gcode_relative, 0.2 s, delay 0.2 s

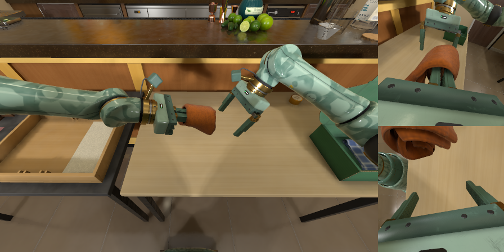R 521 -139 173, -12 46 -88, 96 26 0, 110. L 479 -19 230, 22 -91 -35, -97 -23 -1, 5. Base. Head 0 49. Camera 179 1 530, 66 0 -75, 0 -100 0

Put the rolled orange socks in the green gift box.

T2 G91 G1 X1.0 Y6.5 Z-14.6 A9.0 B-17.2 C-10.5 S0.0
